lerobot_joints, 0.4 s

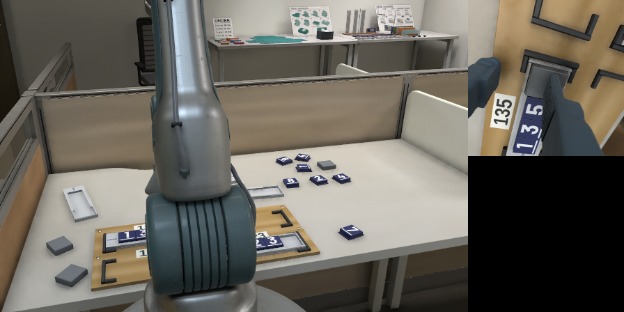R joints 12 23 129 0 35 -92, 401 -81 37, -11 2 -99, -98 18 11, 52. Torso joints 60. Base. Camera -401 147 532, 84 -38 -38, -41 -91 0
{"j1.pos": 12.2, "j2.pos": 22.9, "j3.pos": 128.8, "j4.pos": -0.3, "j5.pos": 34.7, "j6.pos": -91.6, "grip.pos": 58, "t1.pos": 59.7, "forward.pos": 0.0, "left.pos": 0.0, "turn_left.pos": 0.0}

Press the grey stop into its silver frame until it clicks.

{"j1.pos": 12.5, "j2.pos": 19.8, "j3.pos": 132.5, "j4.pos": -0.4, "j5.pos": 33.8, "j6.pos": -91.7, "grip.pos": 58, "t1.pos": 59.8, "forward.pos": 0.0, "left.pos": 0.0, "turn_left.pos": 0.0}
